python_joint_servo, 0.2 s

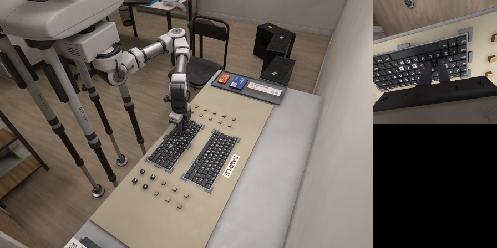R joints -69 94 95 139 90 83 117, 558 1 37, 0 0 -100, 10 99 0, 16. Torso joints 616. Base. Camera 921 -640 807, -33 62 -71, 91 42 -5
arm.servo_j([-1.213, 1.648, 1.652, 2.426, 1.579, 1.457, 2.036])
arm.gripper.move(0.016)
torso.move(0.616)
base.move(0.000, 0.000, 0.000)

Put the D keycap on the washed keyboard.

arm.servo_j([-1.215, 1.646, 1.658, 2.425, 1.585, 1.455, 2.038])
arm.gripper.move(0.014)
